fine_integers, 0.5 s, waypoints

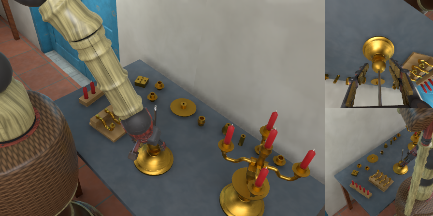R 411 -216 861, 39 23 -89, -50 87 0, 68. Base. Camera -22 -741 1700, 48 53 -70, 77 -64 4
41059,-21615,86114,-6892,25891,1702,6819,0,0,0

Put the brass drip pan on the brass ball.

45246,-18897,94872,-7528,28060,1013,4821,-3,-1,1
